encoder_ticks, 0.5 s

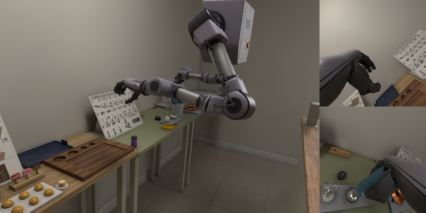R joints 6 37 84 19 -57 29, 503 -565 1006, 1 0 -100, 88 -47 1, 43, tips 14 17 124, 23 73 125, 5 77 125, -13 70 121, -33 69 109. L joints -40 17 139 0 -19 5, 371 279 1144, 67 -2 -74, -72 22 -66, 40, tips 15 -19 124, 23 -74 125, 5 -75 125, -13 -75 122, -34 -75 109. Torso joints 648. Base. Camera -277 1158 1393, 45 -86 -26, -88 -48 6
2113,2468,3003,2269,1399,2382,43,14,17,124,23,73,125,5,77,125,-13,70,121,-33,69,109,1592,2242,3626,2050,1831,2108,40,15,-19,124,23,-74,125,5,-75,125,-13,-75,122,-34,-75,109,648,0,0,2048

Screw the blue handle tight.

2205,2340,2893,1952,1230,2790,29,19,59,109,21,50,118,5,63,121,-13,66,120,-32,69,109,1585,2254,3626,2028,1837,2137,40,15,-19,124,23,-74,125,5,-74,125,-14,-75,122,-34,-75,110,647,0,0,2048
